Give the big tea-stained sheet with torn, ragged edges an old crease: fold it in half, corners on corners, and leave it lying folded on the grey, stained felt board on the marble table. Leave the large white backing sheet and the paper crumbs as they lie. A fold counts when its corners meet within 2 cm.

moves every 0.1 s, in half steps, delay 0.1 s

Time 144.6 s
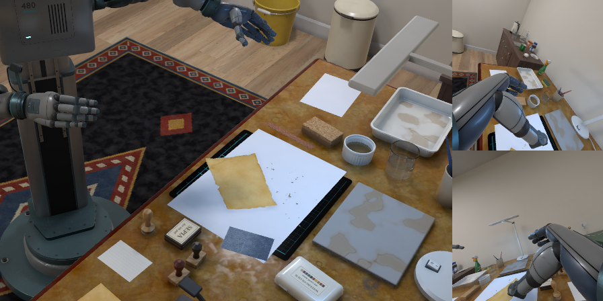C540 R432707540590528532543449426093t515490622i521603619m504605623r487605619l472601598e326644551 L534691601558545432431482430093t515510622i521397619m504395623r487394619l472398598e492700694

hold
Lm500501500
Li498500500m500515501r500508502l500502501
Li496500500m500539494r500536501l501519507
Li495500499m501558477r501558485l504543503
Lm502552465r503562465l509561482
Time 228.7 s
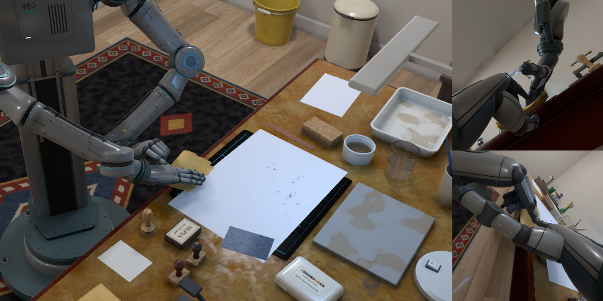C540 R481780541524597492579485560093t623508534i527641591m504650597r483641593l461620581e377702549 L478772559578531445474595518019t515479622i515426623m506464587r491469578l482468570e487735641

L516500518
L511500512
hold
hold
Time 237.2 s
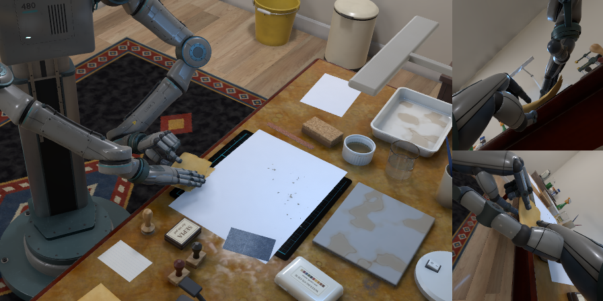C540 R481780541524597490582485555093t623508534i527641591m504650597r483641593l461620581e376700548 L484772568578531445474595518004t515470622i516437622m506464586r491468579l482468570e491731648

hold
Lt500496500i500497501
Lt500496500
Lt500496500
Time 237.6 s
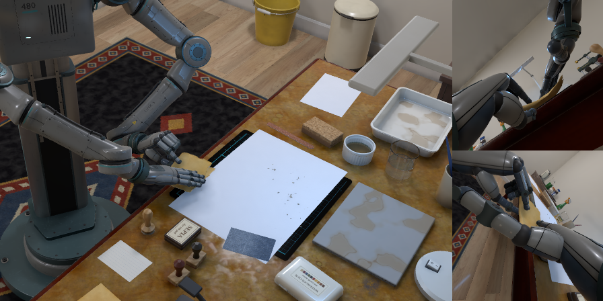C540 R481780541524597490582485555093t623508534i527641591m504650597r483641593l461620581e376700548 L484772568578531445474595518000t515465622i516440622m506464586r491468579l482468570e491731648

Lt500496500i500503500
Lt500495500i500504499
Li500505499
Lt500495500
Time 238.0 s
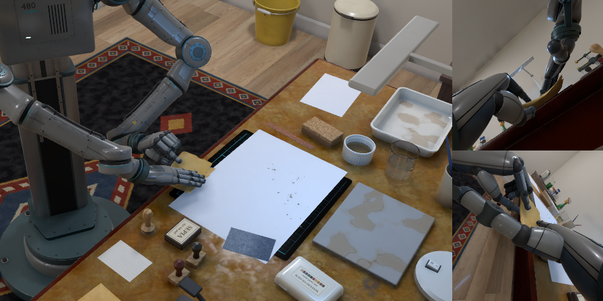C540 R481780541524597490582485555093t623508534i527641591m504650597r483641593l461620581e376700548 L484772568578531445474595518000t515461622i516439622m506464586r491468579l482468570e491731648

Lt500495500i500497501
Lt499494499i500502499
Lt499493499
Li500502500
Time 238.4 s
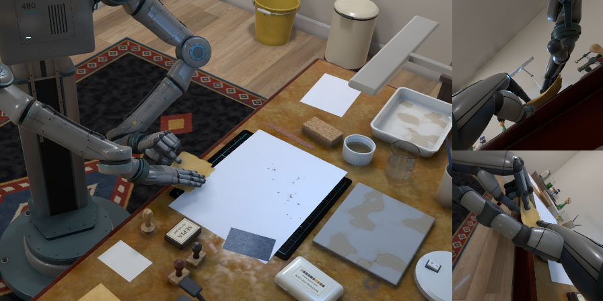C540 R481780541524597490582485555093t623508534i527641591m504650597r483641593l461620581e376700548 L484772568578531445474595518000t516459623i516440622m506463587r491468579l482468570e491731648

Li499494501
hold
Lt499494498i500502500
Li501504499
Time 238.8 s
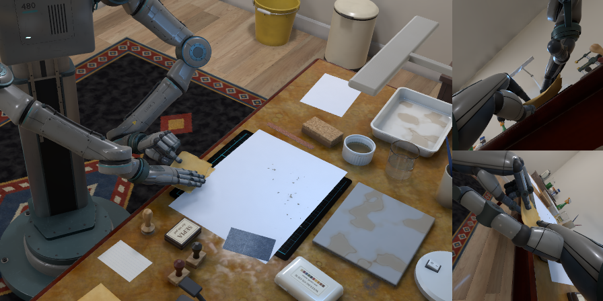C540 R481780541524597490582485555093t623508534i527641591m504650597r483641593l461620581e376700548 L484772568578531445474595518000t516458624i516436622m506462587r491468579l482468570e491731648

Lt499497498
Li501505499
hold
Lt499498499i500505499
Lt499499499i500505499
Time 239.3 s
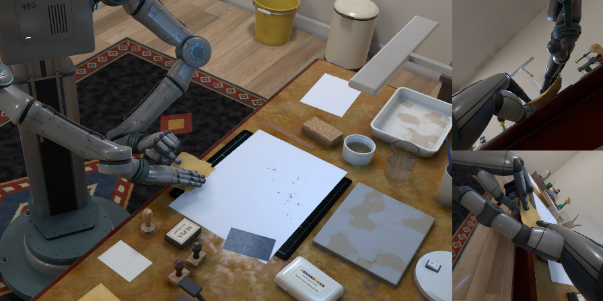C540 R481780541524597490582485555093t623508534i527641591m504650597r483641593l461620581e376700548 L484772568578531445474595518000t516458623i517442621m506463587r491468579l482468570e491731648

hold
Li501504499
Li501504499
Lt499511499i498490502
Lt499520498i497480502
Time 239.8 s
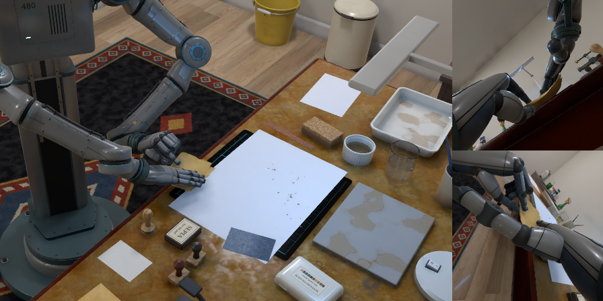C540 R481780541524597490582485555093t623508534i527641591m505650597r483641593l461620581e376700548 L484772568578531445474595518000t516460623i517445621m506463587r491468579l482468570e491731648

Lt499522497i497478502
Lt500511500i499490501
Lt500502500i500499500
Lt500497501
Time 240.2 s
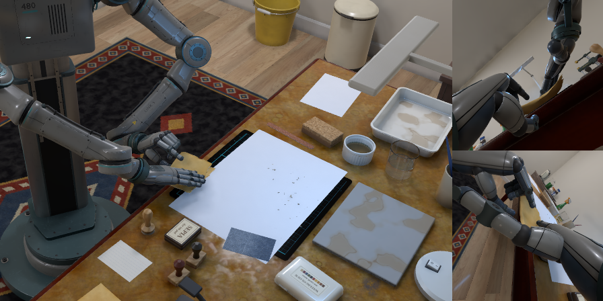C540 R481780541524597490582485555093t623508534i527641591m504650597r483641593l461620581e376700548 L484772568578531445474595518020t515480621i515426623m506463587r491468579l482468570e491731648

Li500502500
Li500501500
hold
hold
